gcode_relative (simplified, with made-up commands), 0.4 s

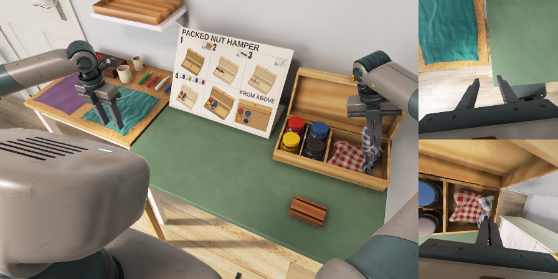R 708 -435 911, -3 -37 -93, -7 -93 37, 3. L 535 403 919, 0 0 -100, -8 -100 0, 52. Base. Camera 28 -169 1569, 61 26 -75, 33 -94 -5

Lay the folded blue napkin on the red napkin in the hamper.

T1 G91 G1 X3.2 Y37.7 Z-48.2 A-1.9 B0.1 C-0.1 S5.4
T2 G91 G1 X0.1 Y0.3 Z-0.2
